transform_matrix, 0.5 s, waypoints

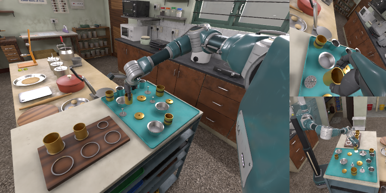R 550 -323 125, 0 -1 -100, 61 -79 0, 39, tips 15 19 124, 24 73 125, 6 72 125, -10 43 56, -22 42 51. Base. Camera 207 234 559, 33 -76 -56, -90 -43 5
matrix: 0.789 0.615 -0.003 0.550 0.615 -0.789 -0.006 -0.323 -0.006 0.003 -1.000 0.125; gripper: 0.039; thumb: 0.015 0.019 0.124; index: 0.024 0.073 0.125; middle: 0.006 0.072 0.125; ring: -0.010 0.043 0.056; little: -0.022 0.042 0.051
base: 0.000 0.000 0.000

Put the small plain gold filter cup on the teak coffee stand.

matrix: 0.732 0.681 0.000 0.592 0.681 -0.732 0.000 -0.184 0.000 0.000 -1.000 0.116; gripper: 0.025; thumb: 0.016 0.036 0.121; index: 0.023 0.064 0.124; middle: 0.006 0.064 0.123; ring: -0.010 0.044 0.056; little: -0.021 0.041 0.051
